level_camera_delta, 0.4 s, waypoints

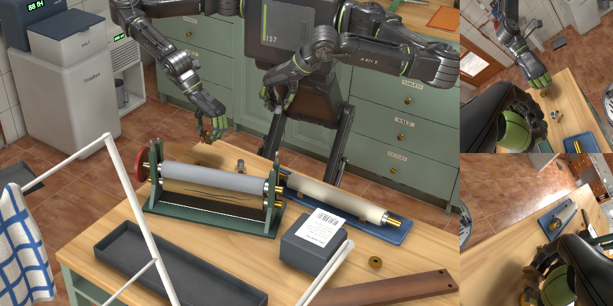R -58 923 1357, -9 98 -18, 95 4 -30, 26, tips 14 22 124, 20 64 125, 4 64 125, -13 60 122, -27 62 110. L 126 764 1261, 1 100 0, 91 -1 -42, 11, tips 15 -34 124, 21 -59 125, 4 -61 126, -12 -56 122, -27 -58 109. Base. Camera 1011, 0 59 81, 100 0 0

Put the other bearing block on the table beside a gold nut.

R505536508500500500485t503526493i500485495m501492497r500500500 L500501500500500500489t500492498i499502500m501507497r500500500l500500500 B500500500
